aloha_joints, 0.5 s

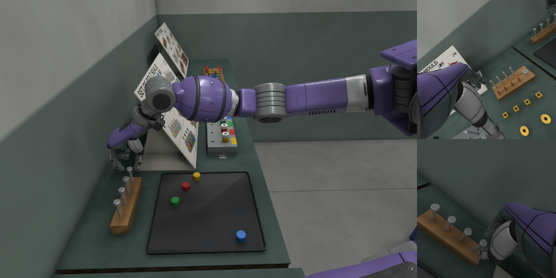R joints 101 22 -44 52 44 -69 11, 745 -208 91, 0 0 -100, 99 10 0, 12, tips 15 28 124, 15 66 125, 6 43 75, -10 40 66. L joints 132 76 -74 137 78 -88 60, 430 238 232, 0 0 -100, -100 0 0, 96, tips 15 12 123, 21 -106 124, 4 -106 125, -13 -107 122. Torso joints 351. Base. Camera 528 326 516, 0 -84 -54, -100 1 -1
[2.299, 1.322, -1.288, 2.384, 1.365, -1.532, 1.050, 1.00, 0.015, 0.012, 0.123, 0.021, -0.106, 0.124, 0.004, -0.106, 0.125, -0.013, -0.107, 0.122, 1.769, 0.389, -0.774, 0.907, 0.767, -1.196, 0.194, 0.12, 0.015, 0.028, 0.124, 0.015, 0.066, 0.125, 0.006, 0.043, 0.075, -0.010, 0.040, 0.066, 0.351, 0.000, 0.000, 0.000]

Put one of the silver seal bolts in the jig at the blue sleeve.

[2.300, 1.322, -1.288, 2.384, 1.365, -1.532, 1.050, 1.00, 0.015, 0.012, 0.123, 0.021, -0.106, 0.124, 0.004, -0.106, 0.125, -0.013, -0.107, 0.122, 1.764, 0.388, -0.773, 0.905, 0.765, -1.189, 0.193, 0.02, 0.015, 0.033, 0.124, 0.017, 0.056, 0.125, 0.006, 0.043, 0.075, -0.010, 0.040, 0.067, 0.351, 0.000, 0.000, 0.000]
